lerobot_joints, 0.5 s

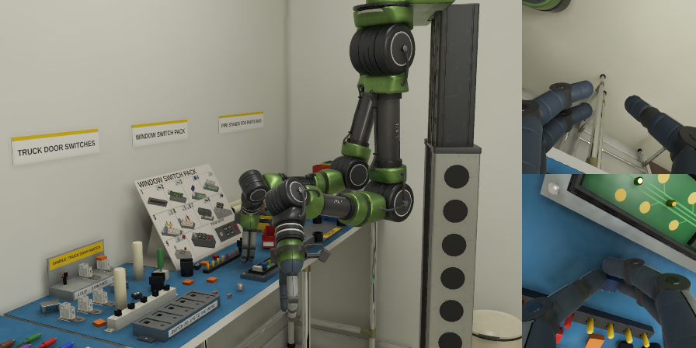R joints -38 11 84 -35 -103 -71, 469 12 23, 6 10 -99, -27 96 8, 3, tips 0 -11 144, 12 3 144, -12 14 147. L joints 48 -11 115 -32 -80 -127, 271 521 73, 0 0 -100, -22 98 0, 29, tips 0 24 145, 12 -23 146, -12 -23 146. Torso joints 668. Base. Camera 125 1670 545, 17 -97 -16, -98 -17 -1
{"right_j1.pos": -38.1, "right_j2.pos": 10.6, "right_j3.pos": 84.1, "right_j4.pos": -35.4, "right_j5.pos": -103.0, "right_j6.pos": -71.2, "right_grip.pos": 2, "right_thumb_x.pos": 0.0, "right_thumb_y.pos": -11.2, "right_thumb_z.pos": 144.5, "right_index_x.pos": 11.5, "right_index_y.pos": 3.3, "right_index_z.pos": 144.3, "right_middle_x.pos": -11.5, "right_middle_y.pos": 14.0, "right_middle_z.pos": 146.8, "left_j1.pos": 48.4, "left_j2.pos": -10.7, "left_j3.pos": 115.5, "left_j4.pos": -31.9, "left_j5.pos": -80.4, "left_j6.pos": -127.0, "left_grip.pos": 23, "left_thumb_x.pos": 0.0, "left_thumb_y.pos": 23.7, "left_thumb_z.pos": 145.2, "left_index_x.pos": 11.5, "left_index_y.pos": -22.8, "left_index_z.pos": 146.3, "left_middle_x.pos": -11.5, "left_middle_y.pos": -22.8, "left_middle_z.pos": 146.3, "t1.pos": 667.6, "forward.pos": 0.0, "left.pos": 0.0, "turn_left.pos": 0.0}

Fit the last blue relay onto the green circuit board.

{"right_j1.pos": -33.9, "right_j2.pos": 7.9, "right_j3.pos": 89.6, "right_j4.pos": -23.2, "right_j5.pos": -97.5, "right_j6.pos": -67.8, "right_grip.pos": 0, "right_thumb_x.pos": 0.0, "right_thumb_y.pos": -6.1, "right_thumb_z.pos": 143.0, "right_index_x.pos": 11.5, "right_index_y.pos": 2.8, "right_index_z.pos": 144.7, "right_middle_x.pos": -11.5, "right_middle_y.pos": 6.0, "right_middle_z.pos": 143.7, "left_j1.pos": 48.4, "left_j2.pos": -10.7, "left_j3.pos": 115.5, "left_j4.pos": -31.9, "left_j5.pos": -80.4, "left_j6.pos": -127.0, "left_grip.pos": 23, "left_thumb_x.pos": 0.0, "left_thumb_y.pos": 23.7, "left_thumb_z.pos": 145.1, "left_index_x.pos": 11.5, "left_index_y.pos": -23.1, "left_index_z.pos": 146.3, "left_middle_x.pos": -11.5, "left_middle_y.pos": -23.1, "left_middle_z.pos": 146.3, "t1.pos": 667.6, "forward.pos": 0.0, "left.pos": 0.0, "turn_left.pos": 0.0}
